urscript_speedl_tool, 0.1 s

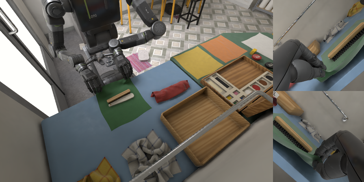R -233 620 445, 32 79 -52, 58 -60 -55, 0, tips 16 43 122, 21 56 125, 4 56 124, -12 53 122, -27 55 109. L -80 620 538, 33 79 -53, -23 61 76, 0, tips 14 -42 126, 23 -50 126, 4 -50 127, -12 -47 122, -28 -49 110. Base. Camera 663, -2 82 57, 100 2 0

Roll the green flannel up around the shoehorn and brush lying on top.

speedl(in_tool([-0.009, 0.050, -0.010, 0.35, 0.07, -0.01]), a=5) # right
rq_move(255) # right
set_thumb([0.000, 0.000, 0.000]) # right
set_index([0.000, 0.000, 0.000]) # right
set_middle([0.000, 0.000, 0.000]) # right
set_ring([0.000, 0.000, 0.000]) # right
set_little([0.000, 0.000, 0.000]) # right
speedl(in_tool([-0.002, -0.041, -0.017, -0.35, 0.08, 0.00]), a=5) # left
rq_move(255) # left
set_thumb([0.000, 0.000, 0.000]) # left
set_index([0.000, 0.000, 0.000]) # left
set_middle([0.000, 0.000, 0.000]) # left
set_ring([0.000, 0.000, 0.000]) # left
set_little([0.000, 0.000, 0.000]) # left
set_base([0.000, 0.000, 0.00])
